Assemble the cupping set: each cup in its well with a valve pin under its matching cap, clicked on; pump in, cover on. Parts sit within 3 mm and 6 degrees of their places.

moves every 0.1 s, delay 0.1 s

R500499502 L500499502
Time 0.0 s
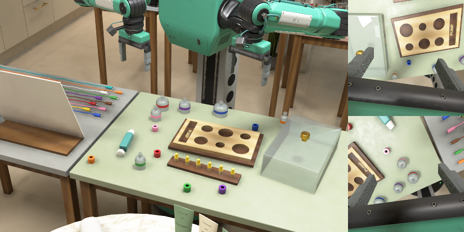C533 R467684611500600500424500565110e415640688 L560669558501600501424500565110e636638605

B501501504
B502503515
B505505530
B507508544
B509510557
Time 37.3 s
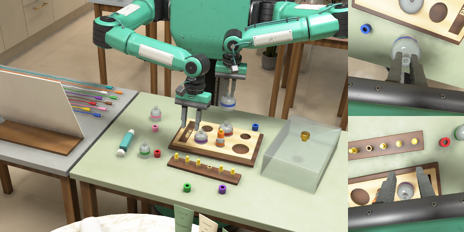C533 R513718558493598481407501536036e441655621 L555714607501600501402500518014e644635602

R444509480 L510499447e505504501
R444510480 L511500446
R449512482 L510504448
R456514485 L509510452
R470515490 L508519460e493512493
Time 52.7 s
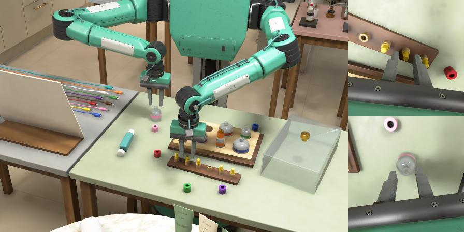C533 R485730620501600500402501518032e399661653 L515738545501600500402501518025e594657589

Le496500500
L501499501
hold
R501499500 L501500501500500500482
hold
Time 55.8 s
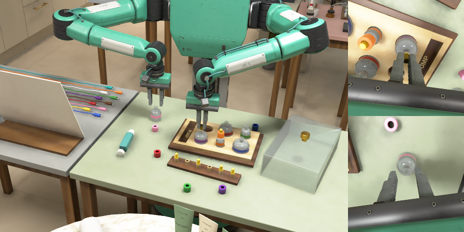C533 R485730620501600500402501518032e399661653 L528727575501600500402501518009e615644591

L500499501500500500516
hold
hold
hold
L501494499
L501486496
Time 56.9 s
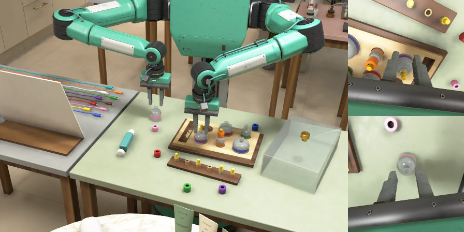C533 R485730620501600500402501518032e399660653 L526724559501600500402501518025e612644590

L498517457e477520496
L498517468
L499516482
L500511492
L501505498
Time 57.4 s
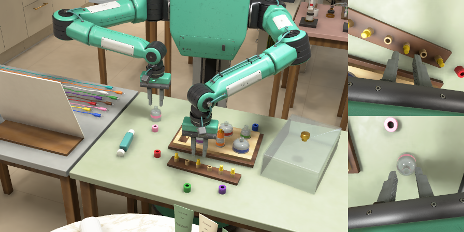C533 R485730620501600500402501518032e399660653 L525733542501600501402501518025e602653589

hold
hold
hold
L500505501
L500511501500500501500
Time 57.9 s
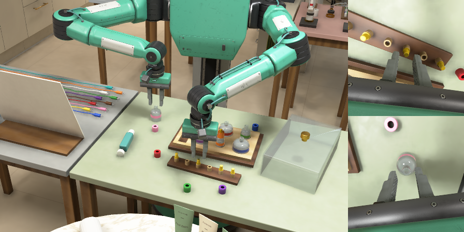C533 R485730620501600500402501518032e399660653 L525734541501600500402501518025e601654589

L500513501
L501510501
L501505501
hold
hold
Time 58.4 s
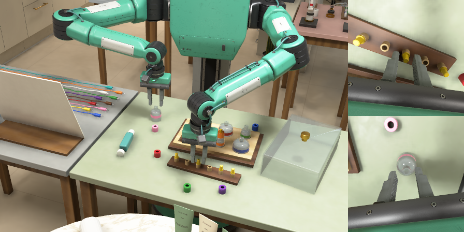C533 R485730620501600500402501518032e399660653 L524739541500600500402500518025e601658588

L501498501499500500483
hold
L501499501500500500500
hold
L500497501
L500488501500500500497
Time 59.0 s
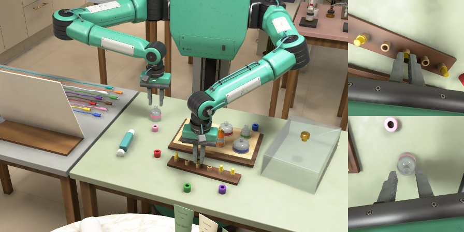C533 R485730620501600500402501518032e399660653 L525739541500600500402500518009e601658588

L502476503e501485501
L507465512
L513461525
L521466537
L526475545e538479508
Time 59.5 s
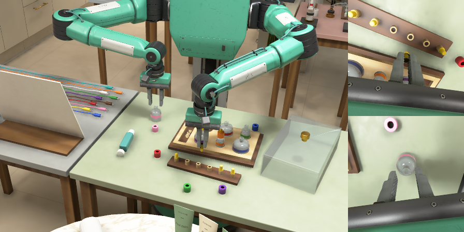C533 R485730620501600500402501518032e399661653 L528724548500600500402501518009e607648589

L528482549e539482510
L528486551e538484512
L528489552
L528492551
L526499548
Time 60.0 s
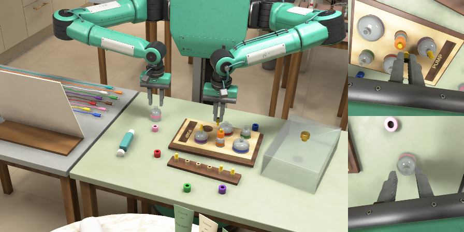C533 R485730620501600500402501518032e399661653 L543716574500600499402500518009e629638595

L523507541e523499510
L514514526e511504504
L506516512
L502511504
L501504502
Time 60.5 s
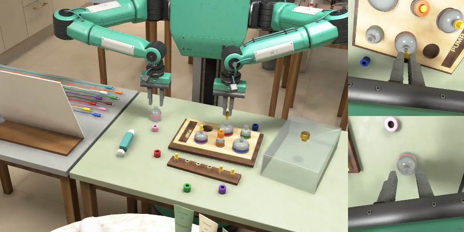C533 R485730620501600500402501518032e399661653 L552721588500600500402500518009e640639599

hold
hold
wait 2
L499499501
hold
hold
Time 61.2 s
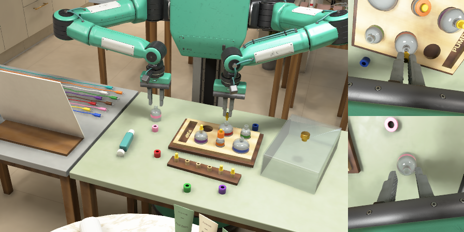C533 R485730620501600500402501518032e399661653 L552722588500600500402500518009e640639599

hold
R500504502500500501500 L500502501
R500510502 L500505501
R500511501 L500508500
R500509501 L500509500
R500505501 L500508501
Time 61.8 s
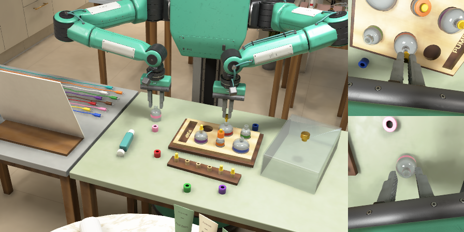C533 R485733620500600500402500518032e400662652 L551724588500600500402500518009e639641598

L500506501
L500503501
L501501501
hold
hold
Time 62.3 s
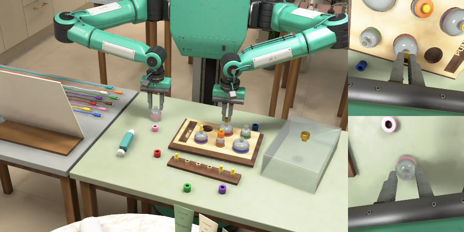C533 R485735621500600500402500518032e400663652 L551727588500600500402500518009e639642598

L500499501
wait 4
R500499501500500500478 L500499501499500500516
hold
L500499501500500500500
R500500501
R502494500 L500493499
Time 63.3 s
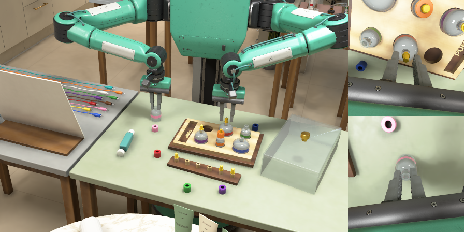C533 R485735621500600500402500518015e400663653 L551727588500600500402500518025e639642598

R507484498 L500482495
R520478491 L498478480e495491500
R537478483 L495484459e488495496
R549483476 L493495444e480504491
R555488473 L493504438e475511488
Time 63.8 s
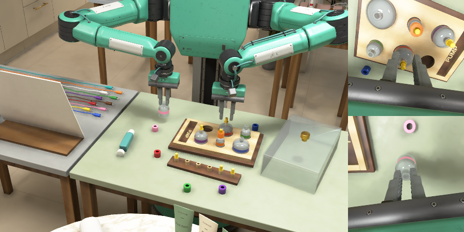C533 R495726615500600500402500518015e406660645 L549720576500600500402500518025e637639598

R556491473 L493509438e472515487
R555492475 L492511440e469518487
R553494476 L492514443e466521487
R550497476 L492518446e463522488
R539502481 L494521459
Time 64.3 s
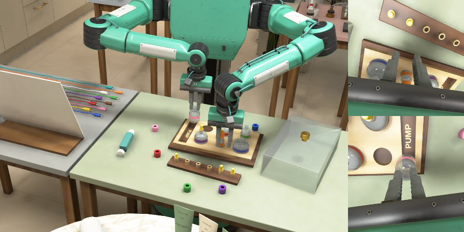C533 R524723599499600501402499518015e434658625 L544726543501600501402500518025e623647592

R524508489 L497521477
R512509495 L498515491
L499506499
R500501501 L499501501
hold
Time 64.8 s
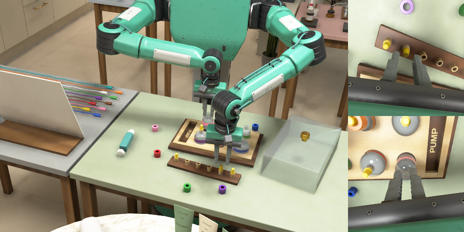C533 R534726594500600500402500518015e446660619 L543734534500600500402500518025e614654589

hold
hold
hold
R498498501
hold
R499499501
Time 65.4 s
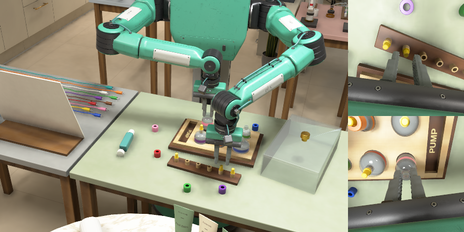C533 R533726594500600500402500518015e446660619 L543734534500600500402500518025e614654589

hold
hold
R500503501 L500505501
R500507500 L500511501501500499500
R500509500 L500513501
R500508500 L499509501
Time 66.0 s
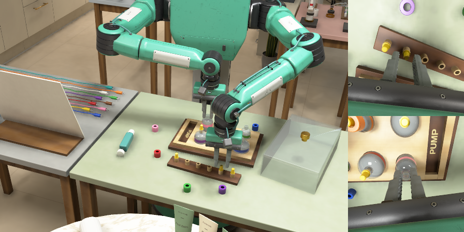C533 R534728594499600500402499518015e446661619 L543737533501600501402501518025e613656589

R500508501 L499505502
R499510500 L500501501
R499509499
hold
hold
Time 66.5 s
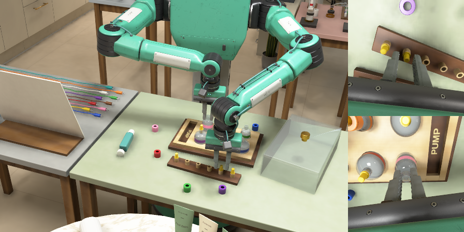C533 R534730594499600500402499518016e446662619 L543739534501600501402501518025e613657589

hold
R498499499
R498492499
R499488501
R500487503
R500492502 L500498502
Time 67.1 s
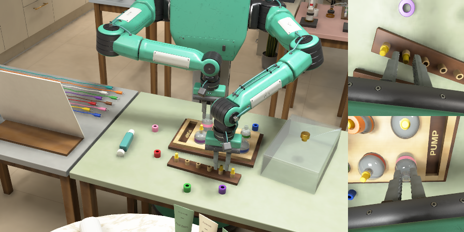C533 R533727593500600500402500518015e446661619 L543739533501600501402501518025e613657589

hold
hold
R499500501508500498500
R500502501514500496500
R500506501511500497500
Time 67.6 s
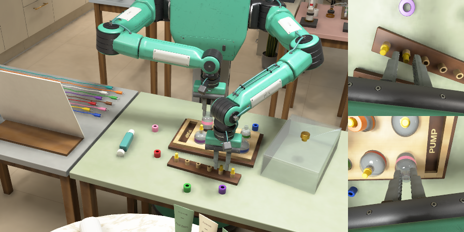C533 R534726594501600504402500518015e446661619 L543739533501600501402501518025e613657589

R500510501
R500510502
R500509501
R499509501
R499511501
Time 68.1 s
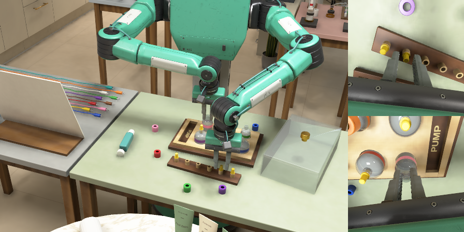C533 R534729594503599513402501518015e446665619 L543739534501600500402501518025e613657589

hold
R499511500
hold
hold
R499504500e500500500
R499498500
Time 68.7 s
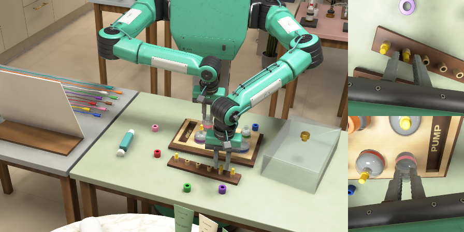C533 R534729594503599513402501518015e446665619 L543739534501600500402501518025e612658589

R499493500
R499489501
hold
R500496502
hold
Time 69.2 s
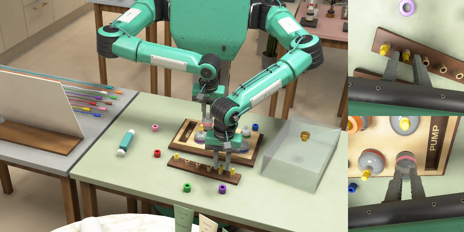C533 R533726593503599514402501518015e446663619 L543739533501600501402501518025e613657589

hold
R500503501501500500500
R500508501502500500500
R500510501
R499509501
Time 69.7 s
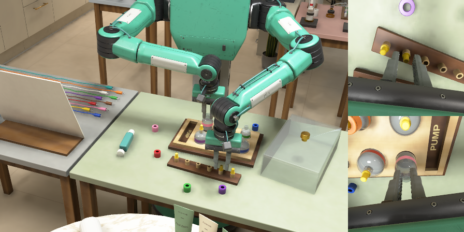C533 R534728594503599515402501518015e446664619 L543739533501600501402501518025e613657589

R499509501
R499511501
hold
hold
hold
